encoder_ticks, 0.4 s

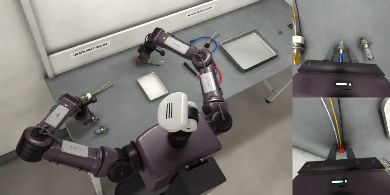R joints 101 21 -122 51 -52 33 -106, 699 -169 866, 19 29 -94, -84 54 0, 29. L joints -37 128 19 118 -34 29 -121, 428 218 874, 0 -41 -91, -100 2 0, 41. Torso joints 644. Base. Camera -194 342 2110, 43 -30 -85, -43 -90 10
3197,2283,661,2627,1451,2418,846,29,1628,3503,2267,3395,1661,2377,669,41,644,0,0,2048

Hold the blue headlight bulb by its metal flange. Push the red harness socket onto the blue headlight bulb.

3257,2267,660,2624,1402,2454,848,14,1684,3503,2269,3398,1633,2414,678,27,644,0,0,2048
